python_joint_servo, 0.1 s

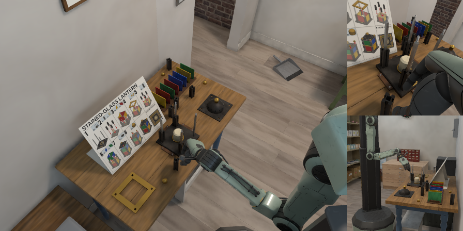R joints -53 -9 117 -23 -72 68, 403 337 118, 5 38 -92, 99 -13 0, 23, tips 20 27 148, 20 85 150, 8 52 89, -13 48 80. Torso joints 747. Base. Camera -252 419 1285, 61 -3 -79, -5 -100 1
arm.servo_j([-0.920, -0.156, 2.039, -0.395, -1.253, 1.185])
arm.gripper.move(0.023)
arm.move_thumb(0.020, 0.027, 0.148)
arm.move_index(0.020, 0.085, 0.150)
arm.move_middle(0.008, 0.052, 0.089)
arm.move_ring(-0.013, 0.048, 0.080)
torso.move(0.747)
base.move(0.000, 0.000, 0.000)

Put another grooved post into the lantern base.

arm.servo_j([-0.924, -0.162, 2.025, -0.406, -1.236, 1.208])
arm.move_thumb(0.019, 0.026, 0.148)
arm.move_index(0.019, 0.085, 0.150)
arm.move_middle(0.007, 0.052, 0.089)
